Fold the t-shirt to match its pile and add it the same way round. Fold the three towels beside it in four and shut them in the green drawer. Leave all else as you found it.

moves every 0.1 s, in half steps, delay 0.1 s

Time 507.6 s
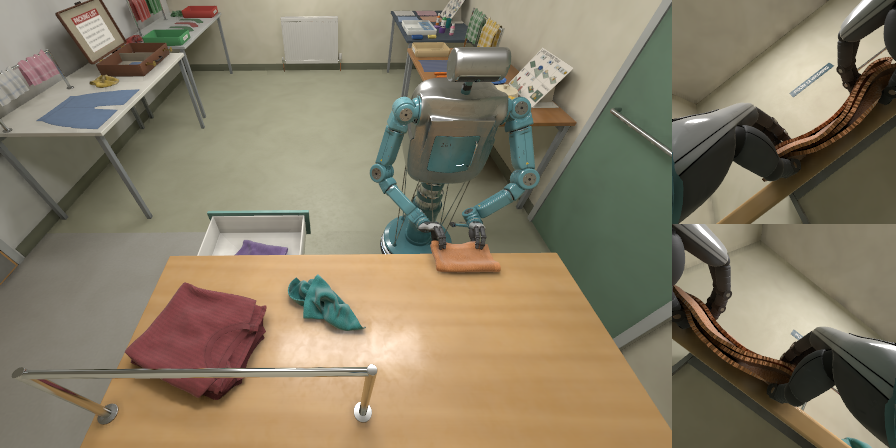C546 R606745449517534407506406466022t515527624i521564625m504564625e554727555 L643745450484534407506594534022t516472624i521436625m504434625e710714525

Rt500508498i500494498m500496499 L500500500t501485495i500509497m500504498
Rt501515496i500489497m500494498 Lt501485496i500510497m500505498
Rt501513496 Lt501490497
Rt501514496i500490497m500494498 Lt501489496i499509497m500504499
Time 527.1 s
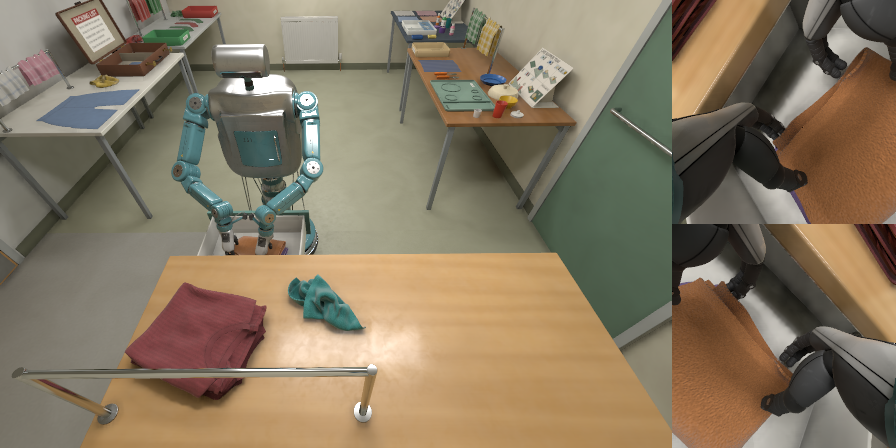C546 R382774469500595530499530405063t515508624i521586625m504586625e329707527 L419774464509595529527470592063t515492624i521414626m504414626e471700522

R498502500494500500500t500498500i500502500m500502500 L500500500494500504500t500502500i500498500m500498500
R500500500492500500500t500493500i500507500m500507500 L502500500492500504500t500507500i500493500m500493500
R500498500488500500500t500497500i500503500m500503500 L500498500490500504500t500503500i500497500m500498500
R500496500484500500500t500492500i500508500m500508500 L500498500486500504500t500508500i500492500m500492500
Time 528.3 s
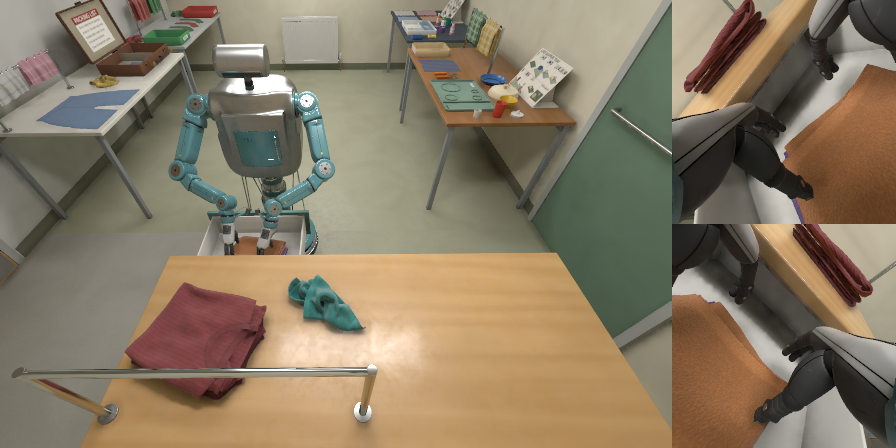C546 R382771469500600497499497400088t515495625i521598626m504598625e321711535 L419771463499600497528503596088t515505625i522402626m504402626e484706530

R500494502492500500500 L500494502492500504500
R500496502494500500500 L500496500496500502500
hold
hold
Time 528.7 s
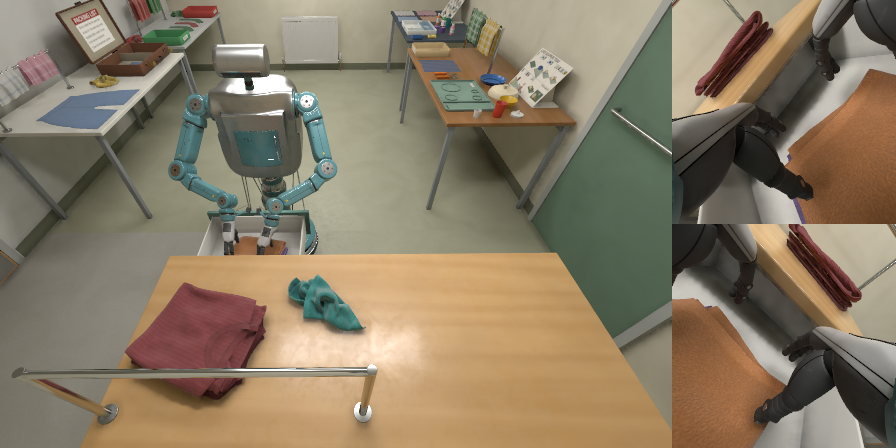C546 R382770469500600492499492400088t515495625i521598626m504598625e320711536 L419770463498600493528507596088t515505625i522402626m504402626e485707531

hold
R502496504496500500500t500502500i500499500m500499500 L500496504494500500500t500498500
R502490508490500500500t500506501i500496501m500498500 L502492510490500502500t500494501i499503501m500502500
R502484516486500500500t500501500i500499500m500499500 L506484516484500506500t500499500i499500500m500500499
R500478520482500500500t500505501i500497500m500498500 L508476520480502506500t500495501i500504501m500502500e533508525
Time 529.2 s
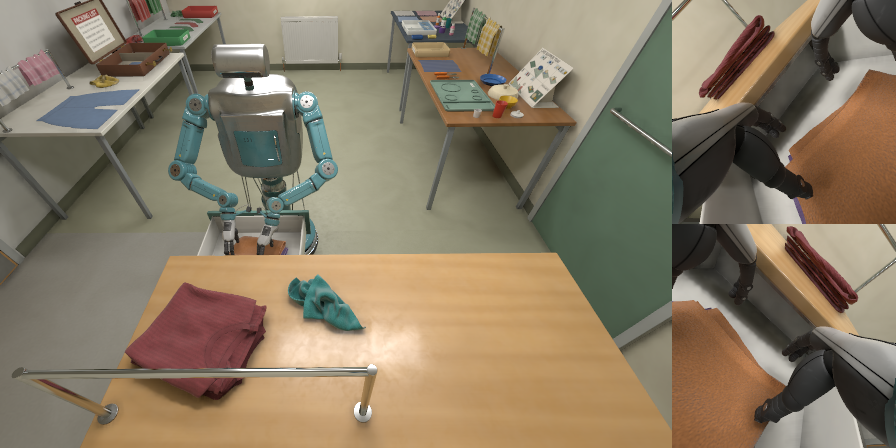C546 R382769470500599488499488401083t516498625i521596626m504597625e319712538 L420769464497599488528512595084t515502625i521403626m504403626e488709534

R496468522482496500500t499499499i500501499 L509468524482500506500t500501499i500499499
R493460526484494500500t500501500i500501500e468494513 L511460528486496504500t500501500i500499500
R489454526486492500500t500507501i500496501m500496500 L513454530486494504500t500494500i500502500m500503500
R486450524486492500500t500502500i500496500 L515450530486494504500t500498500i500503500m500504500
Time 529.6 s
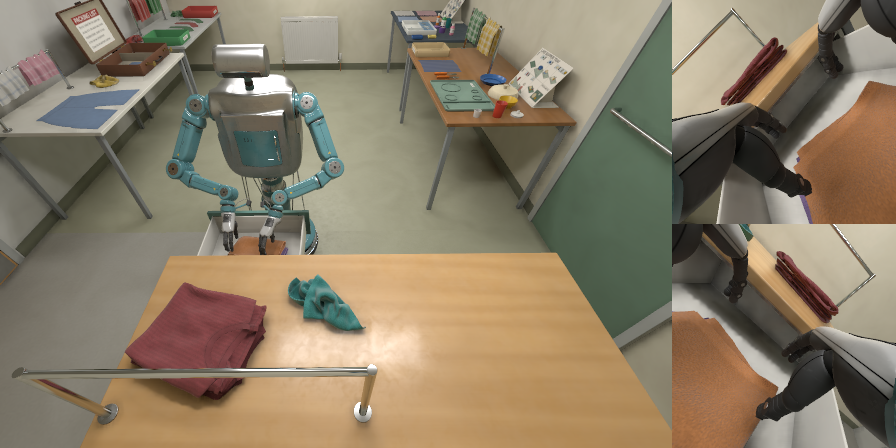C546 R381762474501597476501476403082t515499625i521596625m504596625e314712541 L421762468494597477527524593083t515501625i521404626m504404626e494710539

R484450520486492500500t500502500i500498500m500499500 L519450528488496504500i500502499
R486450512488492500500t500506500i500496500m500498500 L524452522490496504500t500500499i500502499m500503500
R488452504490492500500t500500499i500499499 L528454517490496502500t500501500i500500499m500500499e534486513
R490456500492494500500i500499500 L534456513492496500500t500496500i500503500m500502499
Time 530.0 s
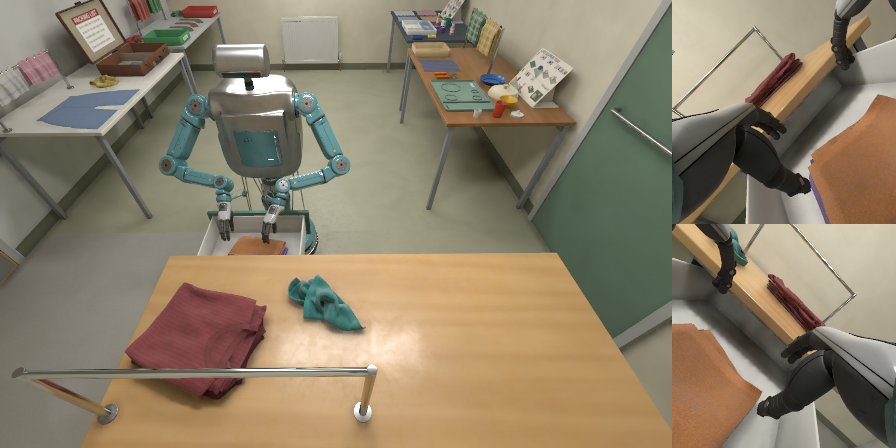C546 R378751478503594467507467406074t516503625i521592626m504593625e306709544 L425751474492594467522534591077t515499625i521407625m504408626e501710544

R490458500494494500500t500506500i500495500m500495500 L540456511492496502500t500499500m500501500
R490458500494494500500t500499500i500499500m499500500e476478496 L546458511494494502500t500497500i500504500
R490458500492494498500t500504500i500497500m500499500e476476498 L548458511494494502500t500491500i500508500m500504500
R488458500492494498500t499499500i500501500m500499500 L548458511492496500500t500498500i500502500m500503500
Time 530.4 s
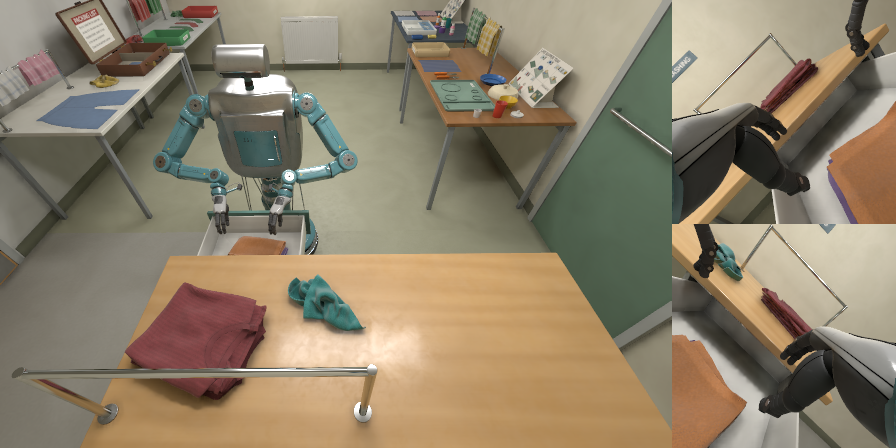C546 R376740477505592461512461409067t516506625i521588626m504590625e300704544 L435740477492592461518540590072t515496625i521410625m504409625e512704549

R486458500492494500500t500502500i500499500 L546460509492496500500t500497500i500503500
R488458498494494500500t500500499m500498500 L540460507494496502500t500502499i500499500
R486458498494494498500t500501500 L530458507494496502500m500501500
R482456498494494498500t500507500i500495500m500497500 L524456504494496502500t500501500i501500500m500502500
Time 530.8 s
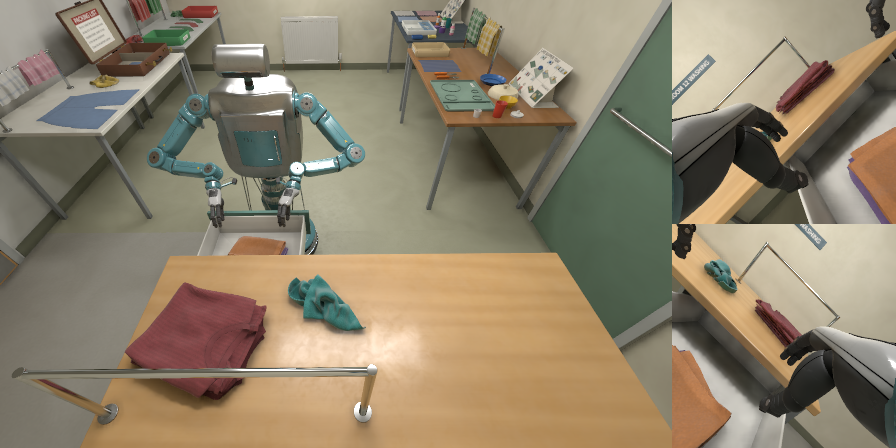C546 R373732477507590457515456411066t515507625i521588626m504588625e296700544 L444732478492590456516544588065t515492625i521414625m504412625e518700552

R478454498494496500500t500501500i500501500m500499500 L516456502494498500500
R476454496496496500500t500505500i500498500m500498500 L512454498496502500500t500498500i500501500m500502500
R470454495498496500500t500497500i500500499 L510454498t500495500i499503500m500501500e516472490
R466454495498498500500t500499500i500498500m500498500 L508452498498502500500t500498500i499502500m500501500e514472488
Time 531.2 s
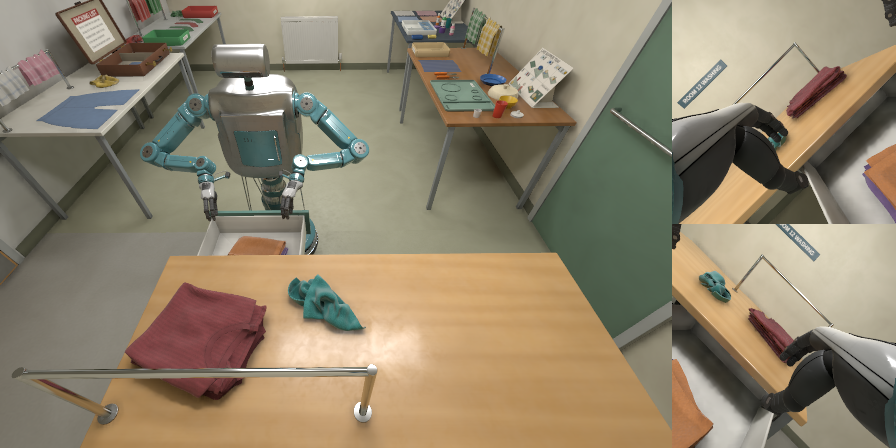C546 R368721476510588454519453414060t515511625i521586626m504586625e289692546 L448721479492588453515548586064t515493624i521414625m504414625e523694553

R466456497498498500500 L506456496496502500500t500497500i500503500m500502500e510476492
R468460497496498498500i500499500m500499500 L504460496t499500500i500501500m500500501
R474468497 L502468496498502500500t500501500i501500500m500501500
R480478498 L500478496t500501500i500499500
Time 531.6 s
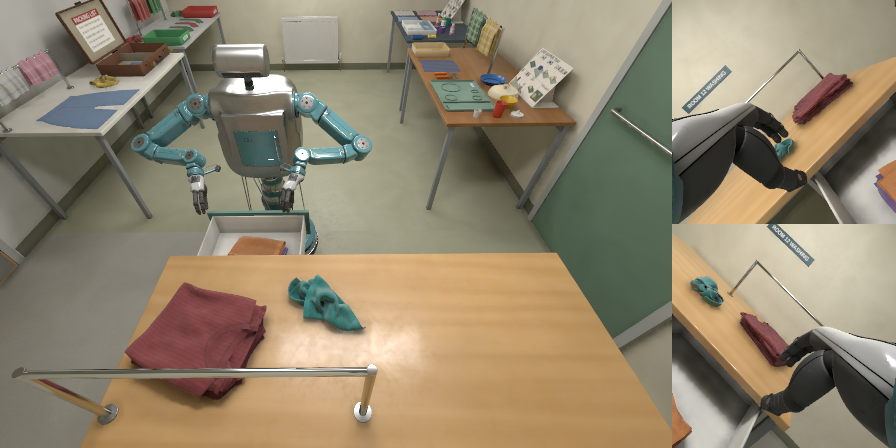C546 R362713476511587452520451415060t515509625i521584626m504585625e284686549 L449713478491587451516550585059t515490624i521417625m504415625e525691551

R488488498 L500488498
L500496500
R500500500
hold
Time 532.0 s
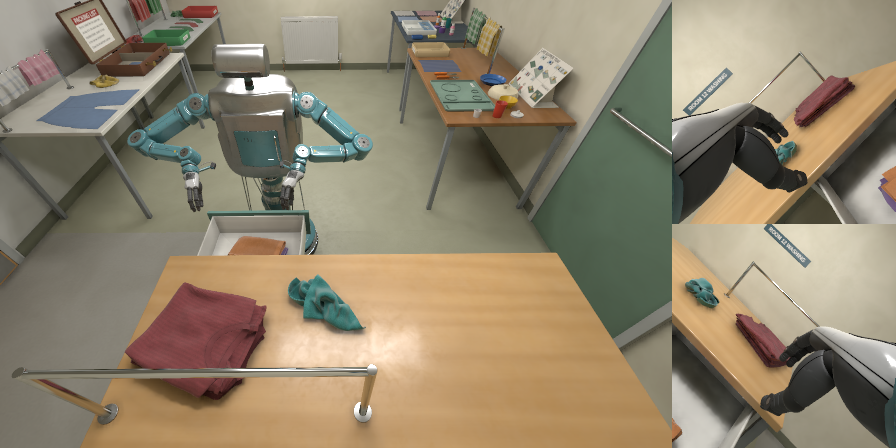C546 R359710475511587452519450415060t515509625i521584625m504585625e282683550 L449710478491587451516550585060t515491624i521416625m504416625e525689551

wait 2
B500503500
B501511500
B502522499
B503534499
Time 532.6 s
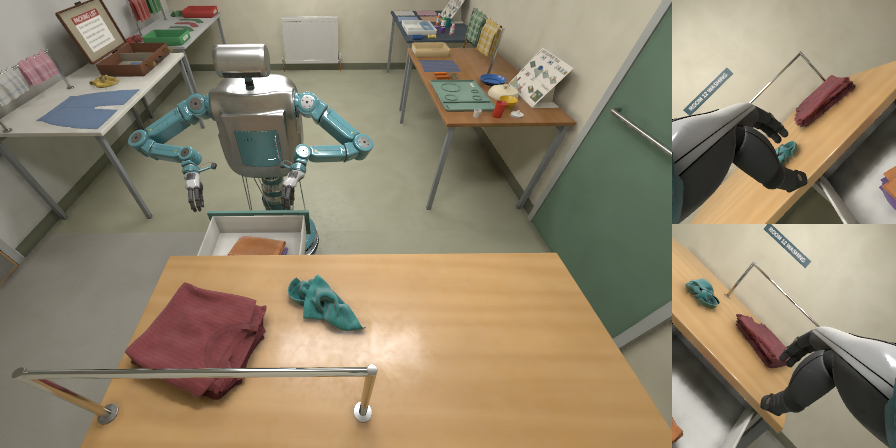C546 R361710475512587452519450415060t515509625i521584625m504585625e284683550 L450710478491587451516550585060t515491624i521416625m504416625e527689550

B504544499
B505551498
B506557498
B506561498
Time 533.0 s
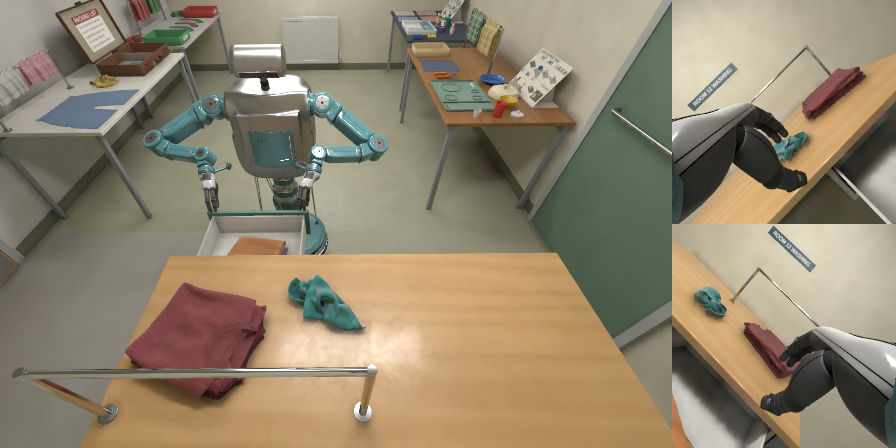C546 R379710474511587452519450415060t515509625i521584625m504585625e302683549 L469710476491587451517550585060t515491624i521416625m504416625e545689549

B506563498
B506563498
B505561498
B505556498
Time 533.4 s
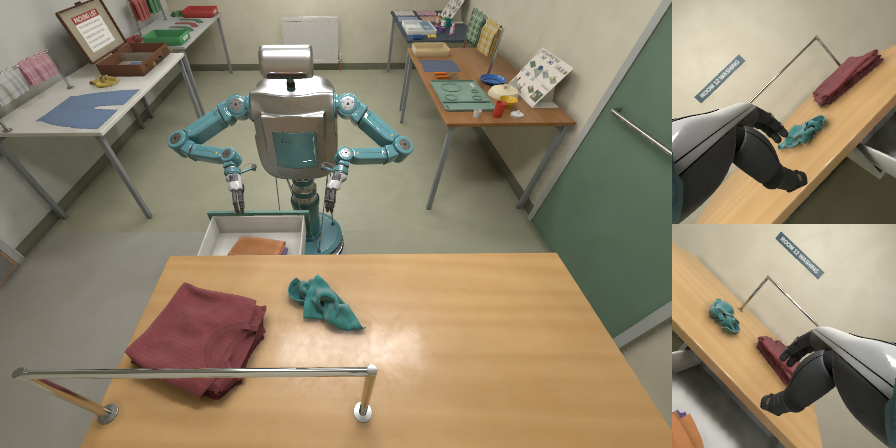C546 R406710472511587452519450415060t515509625i521584625m504585625e330683548 L496710474491587451517550585060t515491624i521416625m504416625e573689546

B505549499
B504540499
R498500500500498500500 B503531499
B502520499
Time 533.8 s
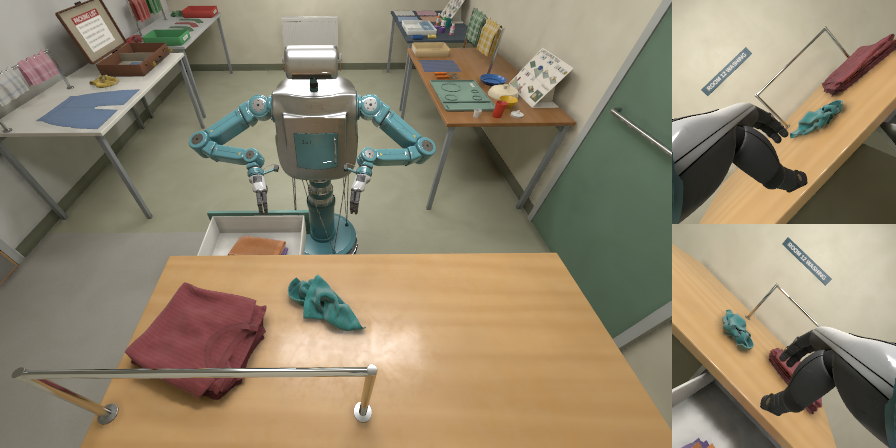C546 R429710470510587452518451415060t515509625i521584625m504585625e352683546 L518710471490587451517550585060t515491624i521416625m504416625e595689543

R498500500500500500500 B501509500
B504506499
B511513497
B521524495
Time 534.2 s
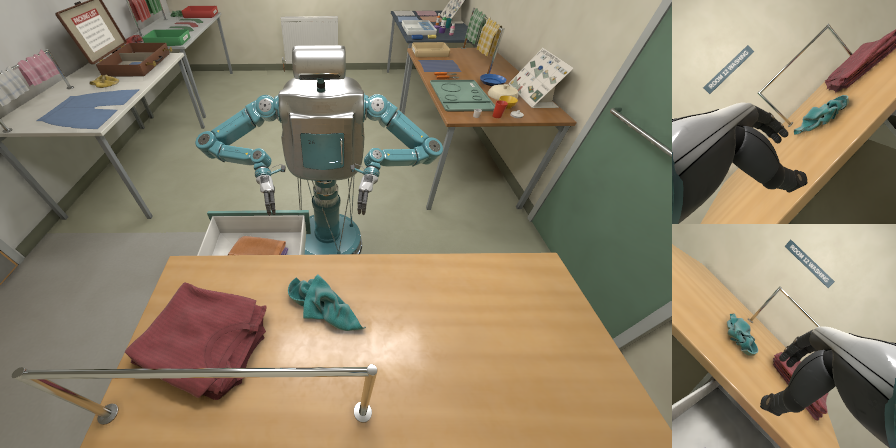C546 R434709470511587452518450415060t515509625i521584625m504585625e358683545 L524710471490587451518550585060t515491624i521416625m504416625e601689542

B529535493
B534542491
B537544491
B536543491
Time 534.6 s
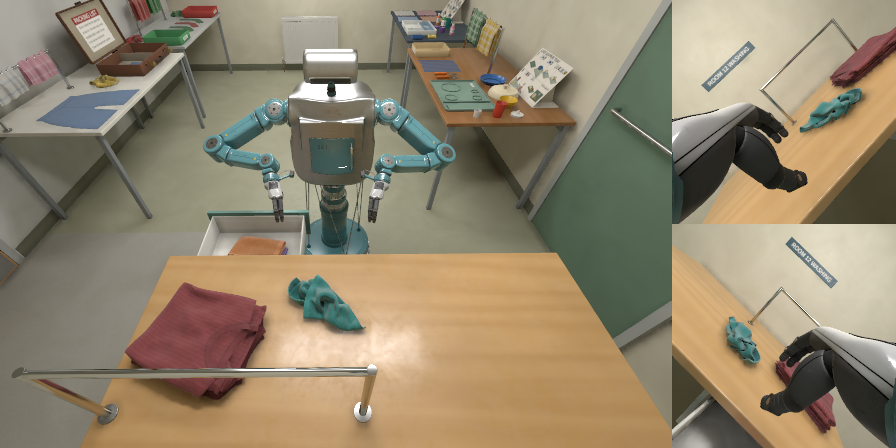C546 R445710459510587451517450415060t515509625i521584625m504585625e371683536 L535710458489587451520550584060t515491624i521416625m504416625e614689528

B533539492
B527533493
B519523495
B510512497
